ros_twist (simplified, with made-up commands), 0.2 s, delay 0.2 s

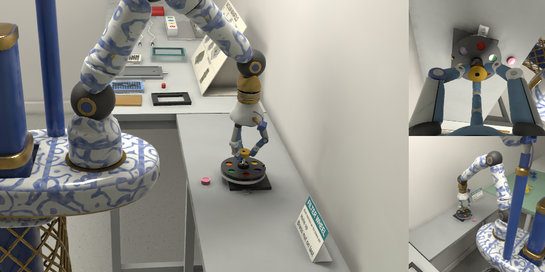R 458 -8 91, 0 0 -100, -96 27 0, 31, tips 0 -22 146, 21 12 146, -21 12 147. Base. Camera 161 -1380 817, 12 89 -44, 99 -12 4

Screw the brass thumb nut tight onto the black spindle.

twist: {linear: {x: 0.006, y: 0.002, z: -0.019}, angular: {x: 0.00, y: 0.00, z: 0.00}}
gripper: {position: 0.016}
thumb: {thumb_x: 0.000, thumb_y: 0.000, thumb_z: 0.000}
index: {index_x: 0.000, index_y: 0.000, index_z: 0.000}
middle: {middle_x: 0.000, middle_y: 0.000, middle_z: 0.000}
cmd_vel: {linear: {x: 0.000, y: 0.000}, angular: {z: 0.00}}
